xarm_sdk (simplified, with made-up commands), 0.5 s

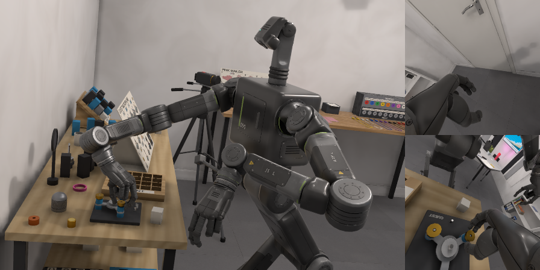R 482 -35 66, 0 0 -100, -77 63 1, 29, tips 15 25 124, 24 69 125, 6 69 125, -10 40 66, -22 39 59. L 359 323 133, 0 0 -100, -81 -59 0, 45, tips 15 -17 124, 24 -77 126, 7 -76 126, -10 -40 66, -22 -39 60. Base. Camera 832 1214 690, -42 -87 -27, -91 40 14
right.set_servo_cartesian([482.4, -35.2, 66.5, 179.7, 0.1, -129.2])
right.set_gripper_position(259)
right.move_thumb(14.7, 24.7, 123.8)
right.move_index(23.9, 69.1, 125.2)
right.move_middle(6.3, 68.8, 125.1)
right.move_ring(-9.8, 40.1, 65.6)
right.move_little(-21.5, 39.4, 59.4)
left.set_servo_cartesian([358.8, 322.8, 132.9, 179.9, 0.0, -53.8])
left.set_gripper_position(397)
left.move_thumb(14.9, -16.7, 124.1)
left.move_index(24.0, -76.7, 125.5)
left.move_middle(6.7, -76.4, 125.6)
left.move_ring(-10.1, -40.5, 66.4)
left.move_little(-21.6, -38.6, 59.8)
base.move(0.0, 0.0, 0.0)

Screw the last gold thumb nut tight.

right.set_servo_cartesian([483.0, -35.4, 67.4, 179.7, 0.0, -126.2])
right.set_gripper_position(182)
right.move_thumb(14.7, 28.7, 123.8)
right.move_index(23.9, 65.1, 125.2)
right.move_middle(6.3, 63.8, 125.1)
right.move_ring(-9.8, 40.2, 65.0)
right.move_little(-20.9, 39.4, 58.8)
left.set_servo_cartesian([358.6, 322.6, 133.0, 179.9, 0.0, -53.8])
left.set_gripper_position(399)
left.move_thumb(15.0, -16.8, 124.1)
left.move_index(24.0, -76.2, 124.8)
left.move_middle(6.7, -76.4, 125.0)
left.move_ring(-10.2, -40.6, 66.5)
left.move_little(-21.3, -38.6, 59.8)
